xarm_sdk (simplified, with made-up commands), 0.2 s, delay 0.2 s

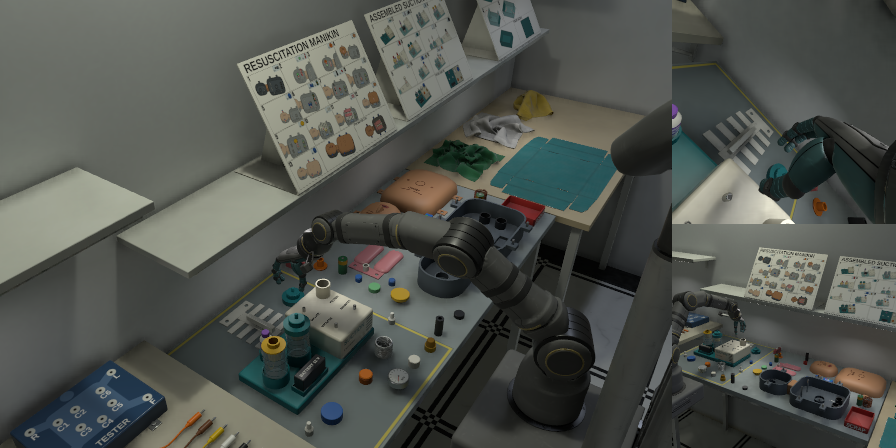R 657 65 139, 0 0 -100, 100 4 0, 48, tips 12 9 104, 20 69 105, 5 70 106. Base. Camera -68 885 1018, 49 -68 -55, -81 -58 0
arm.set_servo_cartesian([657.1, 65.0, 138.7, -179.9, -0.3, 92.0])
arm.set_gripper_position(508)
arm.move_thumb(12.5, 8.8, 104.2)
arm.move_index(20.2, 69.2, 105.4)
arm.move_middle(5.4, 70.0, 105.6)
base.move(0.0, 0.0, 0.0)

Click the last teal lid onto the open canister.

arm.set_servo_cartesian([713.3, -3.5, 74.5, -179.7, -0.2, 90.6])
arm.set_gripper_position(512)
arm.move_thumb(12.6, 8.1, 104.1)
arm.move_index(20.2, 69.4, 105.4)
arm.move_middle(5.4, 70.1, 105.6)
base.move(-0.1, 0.0, 0.0)
